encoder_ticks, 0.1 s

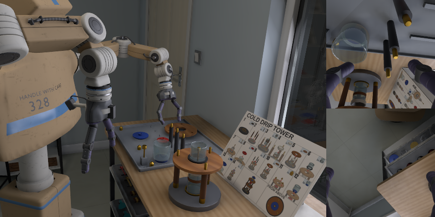R joints 125 22 -102 104 -84 31 80, 365 -183 320, 0 0 -100, 0 100 0, 126, tips 0 -74 146, 0 74 147. L joints 113 80 -119 95 -63 14 -24, 388 482 175, 28 -26 -92, 65 76 -2, 76, tips 0 47 146, 0 -46 147. Torso joints 572. Base. Camera 694 -810 687, -25 91 -33, 96 27 5
3472,2303,884,3230,1094,2403,2955,126,0,-74,146,0,74,147,3334,2958,698,3126,1331,2206,1779,76,0,47,146,0,-46,147,572,0,0,2048

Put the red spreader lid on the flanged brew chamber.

3472,2303,884,3229,1094,2403,2954,126,0,-74,146,0,74,147,3302,3017,680,3048,1351,2247,1627,76,0,46,146,0,-45,147,572,0,0,2048
